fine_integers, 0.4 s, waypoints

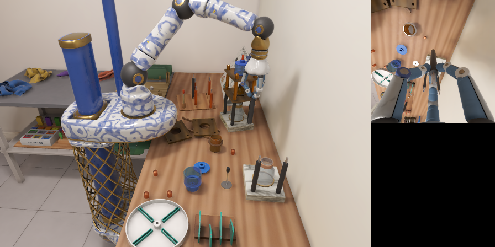R 553 -55 319, 1 -1 -100, 96 -28 1, 12, tips 0 -14 146, 13 8 146, -11 6 146. Base. Camera 368 -997 762, -8 84 -53, 100 9 -1
55304,-5480,31945,25047,18738,-45,1157,0,-1353,14614,1309,767,14622,-1112,605,14636,0,0,0

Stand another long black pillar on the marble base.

63972,-16114,26258,24815,19065,-48,39,0,54,13904,-569,-161,13523,741,-430,13407,-13,-9,-1
